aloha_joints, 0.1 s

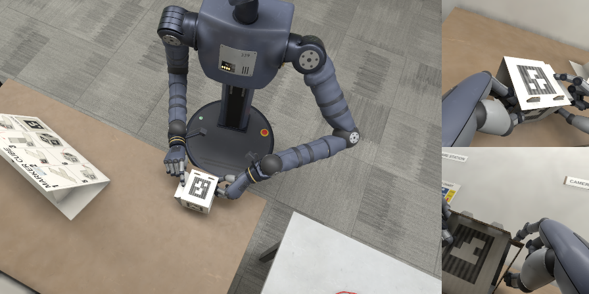R joints -15 8 -15 115 -5 5 19, 504 -90 69, 84 37 -40, 43 -1 90, 27, tips 11 20 125, 20 85 125, 6 41 64, -10 38 59, -21 37 54. L joints 32 43 -54 114 50 -35 73, 484 14 62, -11 -83 -54, -99 9 7, 0, tips 15 -39 124, 24 -49 125, 6 -50 125, -10 -43 55, -22 -42 50. Torso joints 648. Base. Camera 831 82 1196, -40 -6 -91, -24 97 4
[0.557, 0.755, -0.938, 1.991, 0.879, -0.604, 1.269, 0.00, 0.015, -0.039, 0.124, 0.024, -0.049, 0.125, 0.006, -0.050, 0.125, -0.010, -0.043, 0.055, -0.022, -0.042, 0.050, -0.259, 0.133, -0.258, 1.999, -0.090, 0.083, 0.327, 0.28, 0.011, 0.020, 0.125, 0.020, 0.085, 0.125, 0.006, 0.041, 0.064, -0.010, 0.038, 0.059, -0.021, 0.037, 0.054, 0.648, 0.000, 0.000, 0.000]

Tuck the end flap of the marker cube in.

[0.557, 0.753, -0.944, 1.983, 0.883, -0.604, 1.262, 0.00, 0.021, -0.078, 0.101, 0.018, -0.030, 0.115, 0.004, -0.030, 0.111, -0.010, -0.043, 0.055, -0.022, -0.042, 0.051, -0.259, 0.134, -0.259, 2.018, -0.087, 0.054, 0.330, 0.27, 0.012, 0.022, 0.125, 0.021, 0.085, 0.125, 0.006, 0.040, 0.064, -0.010, 0.038, 0.059, -0.021, 0.037, 0.054, 0.647, 0.000, 0.000, 0.000]
